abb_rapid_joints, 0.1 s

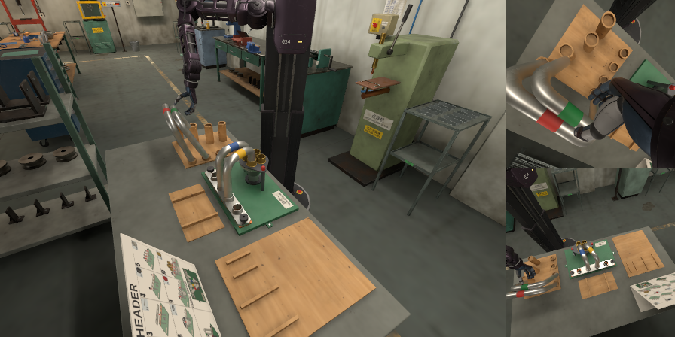R joints 45 101 -101 112 45 -37 -73, 218 -528 281, 34 -72 -60, -23 55 -80, 55, tips 13 6 104, 18 73 105, 3 73 105, -11 73 102, -23 75 92. Torso joints 921. Base. Camera 1316 -134 741, -80 -3 -60, -4 100 1
MoveAbsJ [45.1,101.1,-100.8,112.2,44.8,-36.9,-72.8], vmax, fine, tool0;
g_MoveTo 54.6;
Set_thumb [12.8,5.9,104.1];
Set_index [17.5,73.3,105.0];
Set_middle [3.3,72.8,105.4];
Set_ring [-10.6,73.4,102.4];
Set_little [-23.3,74.6,91.5];
Set_torso [920.9];
Set_base [0.0,0.0,0.0];

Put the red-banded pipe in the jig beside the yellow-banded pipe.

MoveAbsJ [44.6,99.3,-100.6,108.4,46.8,-35.2,-74.9], vmax, fine, tool0;
g_MoveTo 54.7;
Set_thumb [12.9,6.2,104.8];
Set_middle [3.3,72.8,105.3];
Set_ring [-10.6,73.3,102.0];
Set_little [-23.3,74.7,91.5];
Set_base [0.0,-0.1,0.0];
